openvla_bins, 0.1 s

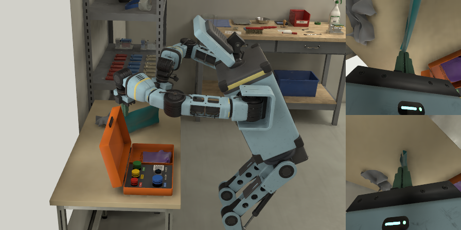R -80 -68 2369, -19 90 38, 69 40 -60, 2. L -236 -9 2228, 0 83 56, 69 41 -60, 2. Base. Camera 1052, 3 -91 -41

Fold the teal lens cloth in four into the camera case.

132 135 126 132 127 131 0 132 135 127 132 126 131 0 128 128 128
